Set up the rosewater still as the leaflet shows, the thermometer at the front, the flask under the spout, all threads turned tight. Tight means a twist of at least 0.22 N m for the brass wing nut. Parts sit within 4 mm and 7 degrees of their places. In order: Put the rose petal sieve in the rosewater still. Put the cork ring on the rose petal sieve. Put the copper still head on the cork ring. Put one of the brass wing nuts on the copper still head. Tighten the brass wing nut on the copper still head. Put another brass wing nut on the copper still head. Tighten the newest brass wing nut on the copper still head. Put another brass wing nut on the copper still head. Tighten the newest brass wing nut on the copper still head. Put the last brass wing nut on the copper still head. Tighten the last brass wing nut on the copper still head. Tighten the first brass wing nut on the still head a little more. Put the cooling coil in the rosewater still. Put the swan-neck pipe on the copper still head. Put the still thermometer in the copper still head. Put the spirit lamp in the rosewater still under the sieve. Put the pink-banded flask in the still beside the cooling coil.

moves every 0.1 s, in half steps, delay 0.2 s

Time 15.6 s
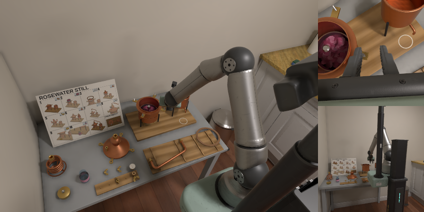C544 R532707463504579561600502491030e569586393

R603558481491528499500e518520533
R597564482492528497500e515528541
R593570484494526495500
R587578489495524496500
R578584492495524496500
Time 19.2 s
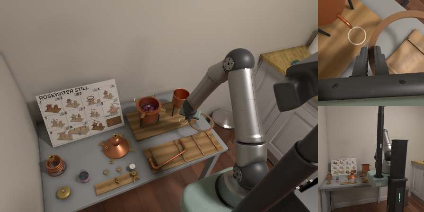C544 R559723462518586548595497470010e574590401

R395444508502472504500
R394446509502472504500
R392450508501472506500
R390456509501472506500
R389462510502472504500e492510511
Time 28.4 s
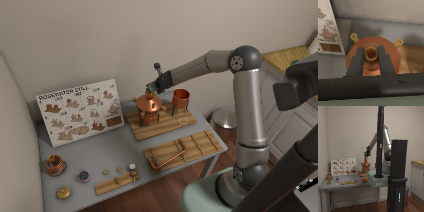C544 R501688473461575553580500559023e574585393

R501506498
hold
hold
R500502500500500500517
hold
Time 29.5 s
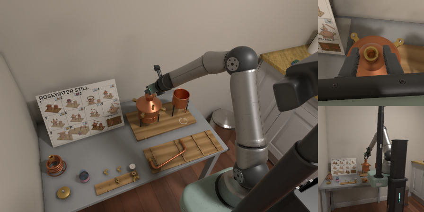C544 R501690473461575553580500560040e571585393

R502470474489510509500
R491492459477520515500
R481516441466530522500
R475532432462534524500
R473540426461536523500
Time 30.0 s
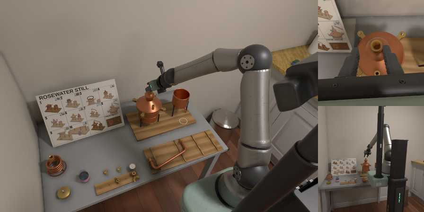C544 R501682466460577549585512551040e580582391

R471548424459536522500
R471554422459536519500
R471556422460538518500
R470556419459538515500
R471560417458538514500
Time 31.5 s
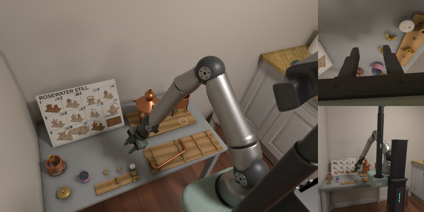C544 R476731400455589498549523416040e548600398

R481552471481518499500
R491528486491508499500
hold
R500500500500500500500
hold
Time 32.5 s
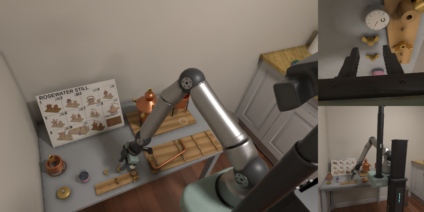C544 R469749389455588488526500403040e538617405

R494520501
R498506499
hold
R500500500
R499500502502500501492
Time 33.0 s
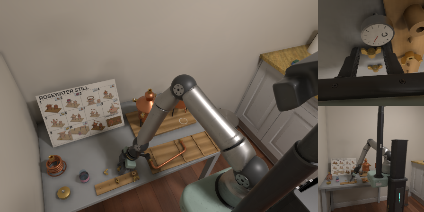C544 R467757388454588490522500402040e532624404

hold
R500500500500500500492
hold
R500496500500500500492
R502476501
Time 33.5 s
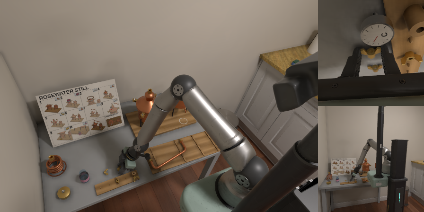C544 R467757388454588490522500402033e532624404

R504456505504498495500
R515442521513488479500
R523436539522476464500
R528432550526470457500
R530436557526468457500e483450418
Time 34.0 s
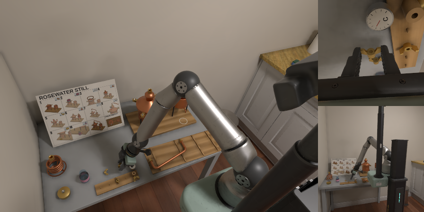C544 R469749390460591492526503403033e533614397

R531440562525466459500
R532442565525464459500
R532444568526462462500
R532446568528460466500
R531446572531458468500
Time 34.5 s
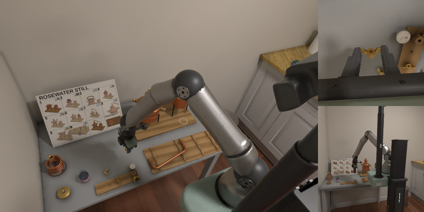C544 R477731406498600509557508418033e530602379

R530448574532458469500
R529450576536460472500
R527450574539462474500
R526452573542464476500
R526456573547468477500
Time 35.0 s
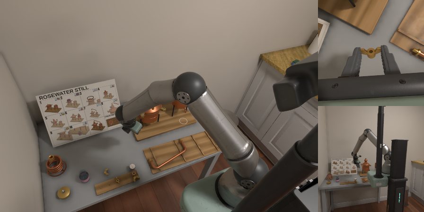C544 R485717426517590540586506449033e529598371

R524464572550474479500
R522472565550478479500
R518490550543486482500
R511506533532492486500
R504508518518496493500
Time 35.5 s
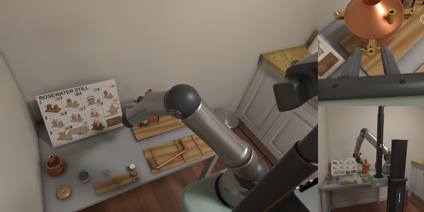C544 R492705445517561578597502476033e522601357

hold
hold
hold
R498512499
R498524499501500498500
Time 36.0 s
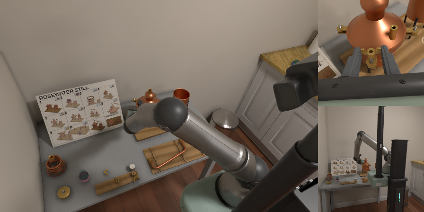C544 R494706450518547586598500480033e515608353

R498524499
R500518500
R500510500
hold
hold
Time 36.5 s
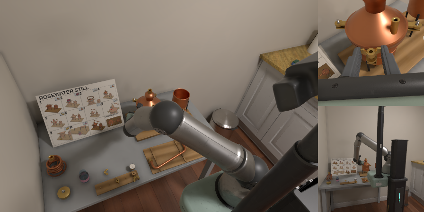C544 R494711450518546587598499480033e513612353

hold
R501500498500500500510
R501500498500500500508
R500500500
hold
R500490500
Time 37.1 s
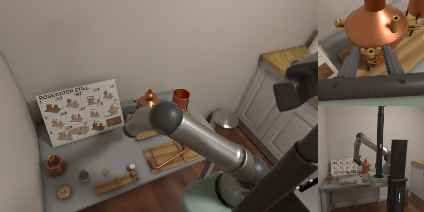C544 R494711450518546587598499480041e513612353

R500470500
R500466500496504509500
R500480500486510522500
R503494500477520535500
R503502500471528546500
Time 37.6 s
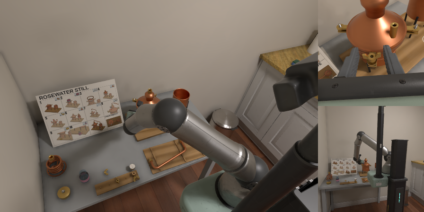C544 R494707450518548586598502479041e516608353

R502504501467534548500
R501504498466538547500
R501502498465542544500
R501502498463546540500
R501502498461548536500
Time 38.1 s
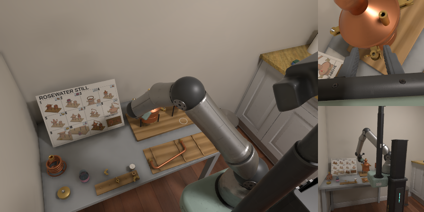C544 R494707449513575565581530449041e529596366

R502502497462548532500
R502504497462550529500
R501504496460554525500
R504504495461552519500
R502506494463546513500
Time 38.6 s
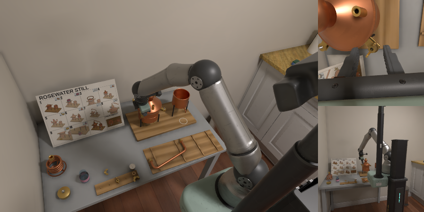C544 R494707449506595529536525410041e543594384

R501510496471534509500
R501520498485518504500
R509520491
R525512479
R525502469
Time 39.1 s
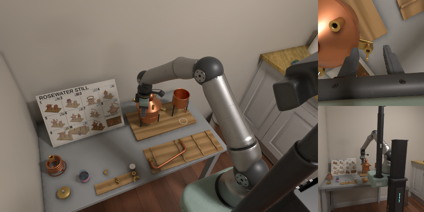C544 R495709448500600500499500400041e548599396

R508500461
R483502463
R462500470
R453500490
R452500512499500502500
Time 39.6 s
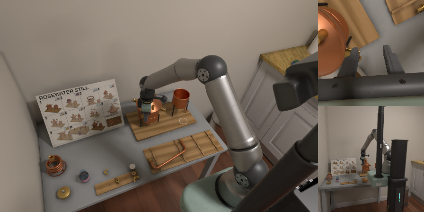C544 R497711440500600500498500400041e549595392

R468502531
R491500543
R514500538
R536500529
R549502511
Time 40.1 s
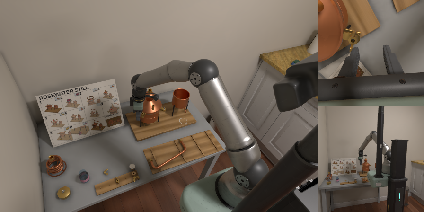C544 R489711445500600500498500400040e545601396

R551502491
R538500471
R512500459
R487500461
R464500468
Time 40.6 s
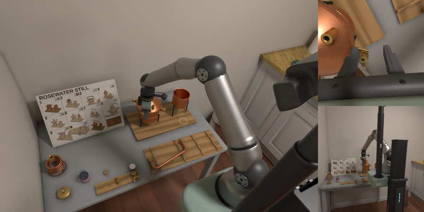C544 R498711444499600500498500400042e550596395

R454500489
R451500509
R466502527
R488502541
R512500541
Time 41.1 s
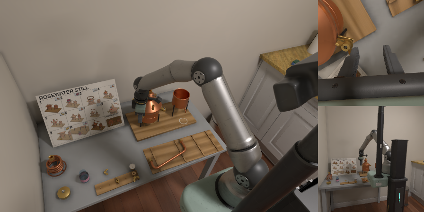C544 R490711439500600500498500400041e545598393

R534500532
R549500514
R552500493
R539500474
R514500461
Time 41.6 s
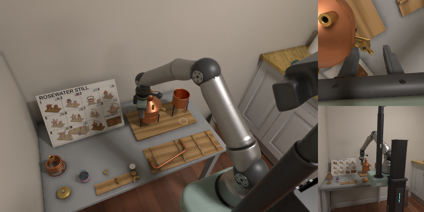C544 R494711447499600500499500400041e547600396

R491502459e488488476
R468502466
R453500486
R452500507
R462500524
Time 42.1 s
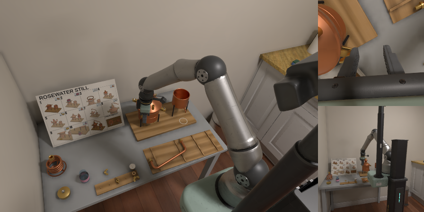C544 R495711439500600500498500400042e547595392

R485502541
R509502541
R531500532
R545500516
R552500496
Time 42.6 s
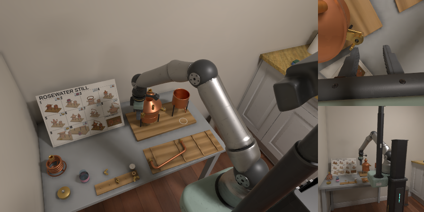C544 R489712445500600500498500400040e544601395

R542500476
R518500461
R492502460
R470500466
R455500484
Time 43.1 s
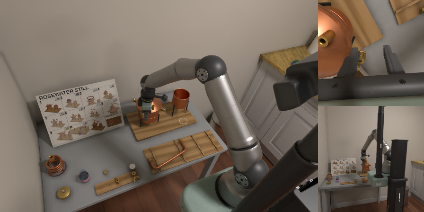C544 R499712443499600500498500400042e549596394

R449500505
R459500522
R482502539
R507502542
R528500533
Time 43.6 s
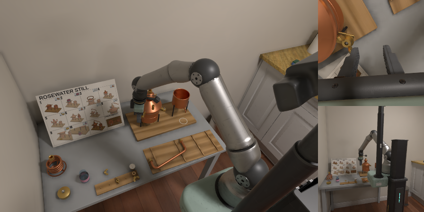C544 R488712440500600500498500400041e544599393

R544500517
R552500501
R540500492
R510500497
R486502509
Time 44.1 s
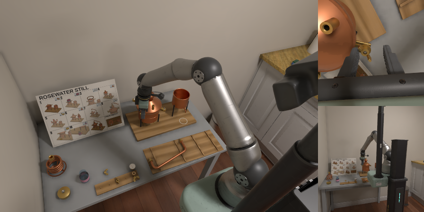C544 R496712447499600500499500400041e548599396

R474504518
R478502516
R488500506
hold
hold
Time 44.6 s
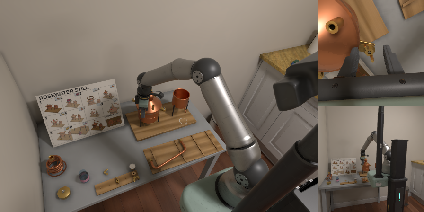C544 R494712449500600500498500400041e546601398

hold
R499478494500498500511
R494458481498496503500
R484466441495488511500
R472490403493480517500
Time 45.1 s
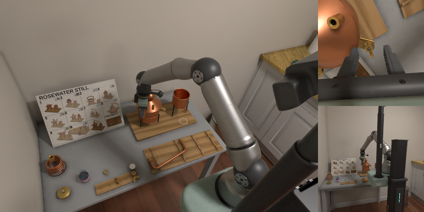C544 R493709448499600500500500400052e547600397

R466510384493476517500
R466522381493476517500
R466532381494478518500
R466540384494480518500
R465546385494482518500
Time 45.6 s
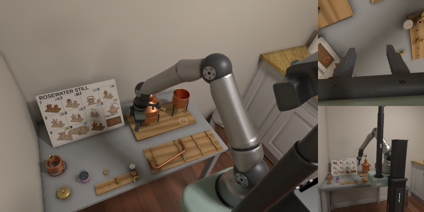C544 R485710420485599492519495402052e551592390

R465552388495482516500
R466558394497480518500
R466566398497482518500
R467576406497484518500
R469582418498484516500
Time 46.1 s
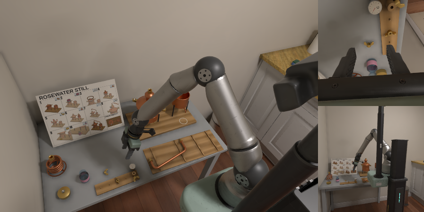C544 R475724389471594484538496408052e547595390

R477576446499490512500
R484562471500494507500
R491534489
R498510496
hold
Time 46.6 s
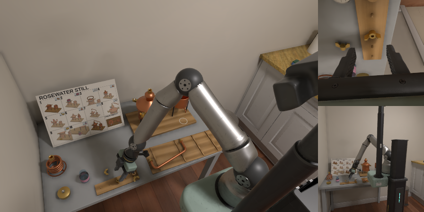C544 R469744372463591480548500412052e534611396

hold
R498520499500508500500
R496542495500516500500
R493546492500512500500
R492536494
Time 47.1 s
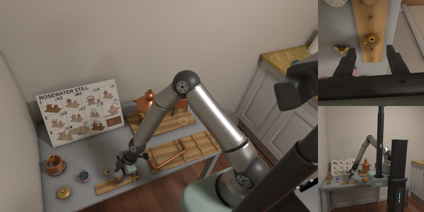C544 R468747372462591481544500410052e532613395

R494520498
hold
hold
R500500500500500500492
hold
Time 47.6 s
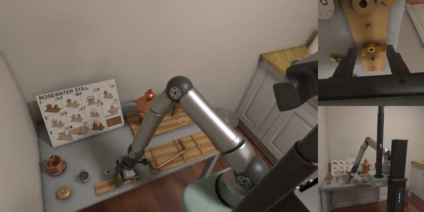C544 R467754371461591483541500409052e527619395

R500500500500500500492
R500500500500500500492
R500500500500500500492
R500500500500500500492
hold
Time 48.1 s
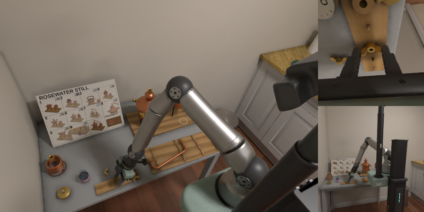C544 R467754371461591483541500409034e527619395

hold
R500496500500500500492
R502478501
R504456505498504499500
R510436524499516494500
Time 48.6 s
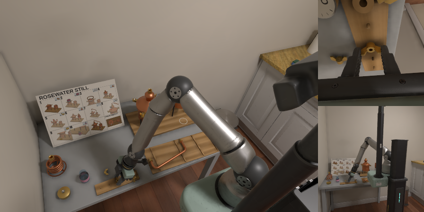C544 R467753371461591483541500409033e527619395

R515422548498528489500
R522414565497536488500
R527414579498540486500
R529416586499542487500
R530418588498542489500e535442449
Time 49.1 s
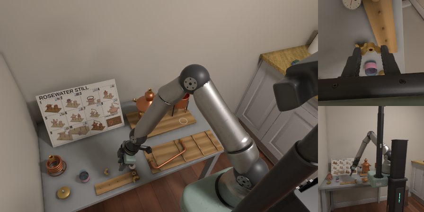C544 R471733383465593490518496402033e536602388

R530422594500542490500e530454452
R530424594501542491500
R532426595501542491500
R532428598501542491500
R534432599503544492500
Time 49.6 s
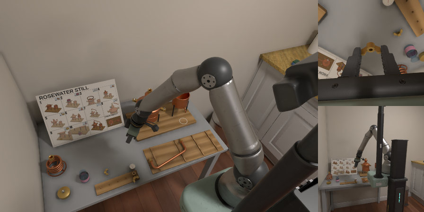C544 R480710408473596502477495403033e546587376

R534434602505544494500
R534436602505544496500
R535440605505546496500
R537444606507548498500
R535450608508548499500
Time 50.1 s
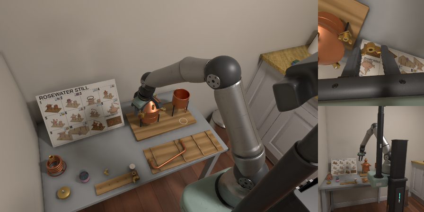C544 R490691436482597515438500422033e550583372

R537458612510548500500
R539466616509550501500
R541480617510554503500
R541496617514554505500
R537526612515552506500
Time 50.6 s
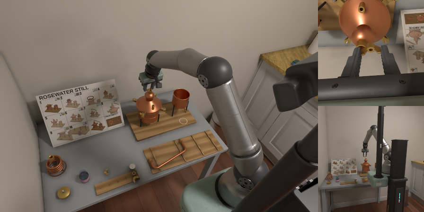C544 R500679468492596528409504460033e547587377

R534556599515550506500
R524588572514540508500
R514604545511528505500e459564529
R510594524508514503500e466554522
R501572508503504502500
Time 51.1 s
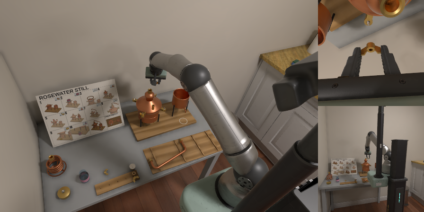C544 R509693493503591541400501504033e537603390

R503538500
hold
hold
hold
R498514499497500498500
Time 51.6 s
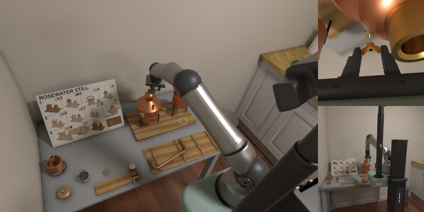C544 R510706495503590543400500509033e532611394

R498526499494500495500
R500528500
R500518500
R501510498
hold
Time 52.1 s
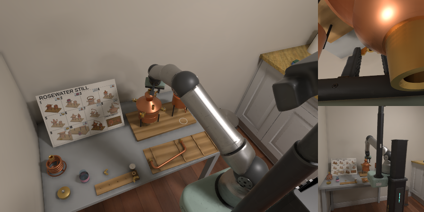C544 R510710495505592540400502509033e531614395

R498500499
hold
R498500499498500499510
R498500499498500499508
hold
hold
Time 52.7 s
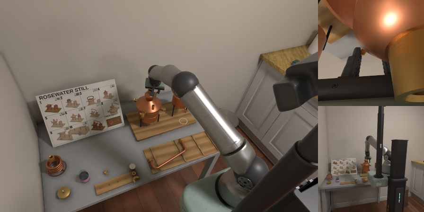C544 R510711495505592540400502509037e531615396

R502496501
R500482500500498500500
R500468500498492499500
R501476498493474492500
R502492501489454485500
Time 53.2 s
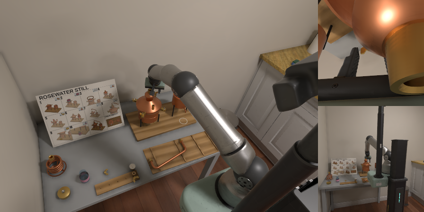C544 R510710495505592540400502508041e531614395

R502500501486442482500
R499498502484436481500
R500498503485432484500
R500500503485432487500
R502500501485432487500
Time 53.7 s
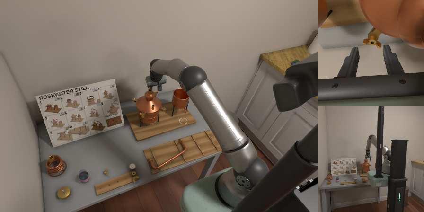C544 R510706495502595531408514464041e539612401

R500502500487430488500
R502502501487430491500
R502502501488430493500
R499504502489436495500
R500506500491444496500
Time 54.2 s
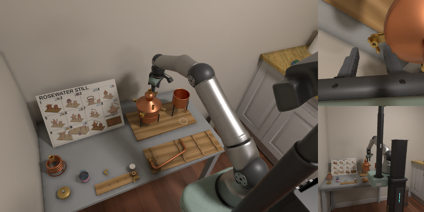C544 R510706496498598518453514413041e549614410

R500514500494464498500
R498520503498486499500
R479516509500496500500
R465506521
R475502534
